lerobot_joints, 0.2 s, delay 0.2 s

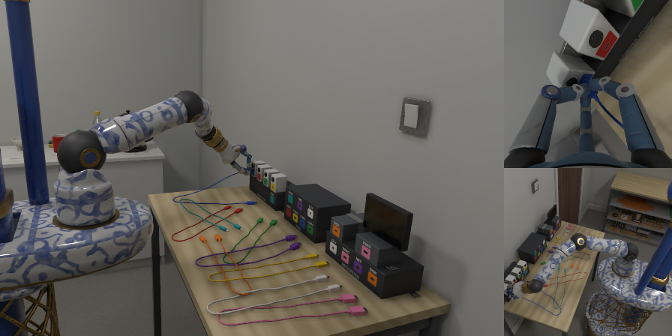R joints -19 70 48 67 76 -59 97, 673 396 92, 73 -2 -69, -69 1 -73, 3, tips 0 -4 140, 11 3 144, -13 2 144. Torso joints 514. Base. Camera 59 -1051 547, 38 88 -27, 92 -39 4
{"j1.pos": -19.1, "j2.pos": 69.7, "j3.pos": 47.8, "j4.pos": 67.2, "j5.pos": 75.6, "j6.pos": -58.5, "j7.pos": 97.4, "grip.pos": 2, "thumb_x.pos": 0.0, "thumb_y.pos": -3.7, "thumb_z.pos": 140.4, "index_x.pos": 11.2, "index_y.pos": 3.3, "index_z.pos": 143.6, "middle_x.pos": -12.7, "middle_y.pos": 2.3, "middle_z.pos": 144.0, "t1.pos": 513.9, "forward.pos": 0.0, "left.pos": 0.0, "turn_left.pos": 0.0}

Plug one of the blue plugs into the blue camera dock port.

{"j1.pos": -19.1, "j2.pos": 69.5, "j3.pos": 47.7, "j4.pos": 67.6, "j5.pos": 75.5, "j6.pos": -58.6, "j7.pos": 97.7, "grip.pos": 4, "thumb_x.pos": 0.0, "thumb_y.pos": -6.0, "thumb_z.pos": 140.8, "index_x.pos": 12.2, "index_y.pos": 3.3, "index_z.pos": 143.6, "middle_x.pos": -14.2, "middle_y.pos": 3.4, "middle_z.pos": 144.2, "t1.pos": 513.9, "forward.pos": 0.1, "left.pos": 0.0, "turn_left.pos": 0.0}
